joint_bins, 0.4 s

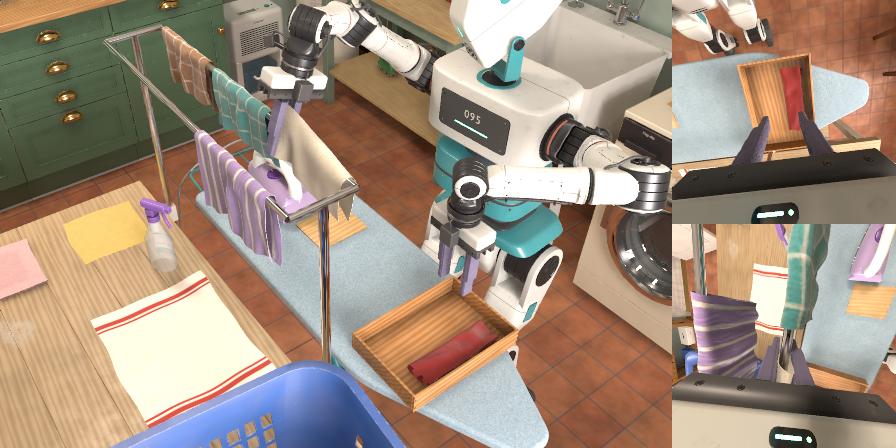R joints 131 6 -112 41 -63 95 126, 613 -126 1294, 33 -3 -94, -94 8 -33, 16. L joints 126 46 -114 100 -66 89 43, 450 240 1089, -1 -1 -100, 8 100 -1, 53. Torso joints 397. Base. Camera 1276 843 2102, -49 -58 -66, -76 65 -1

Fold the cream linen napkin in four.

131 128 128 128 127 129 128 27 128 128 128 128 128 128 128 106 128 128 128 128
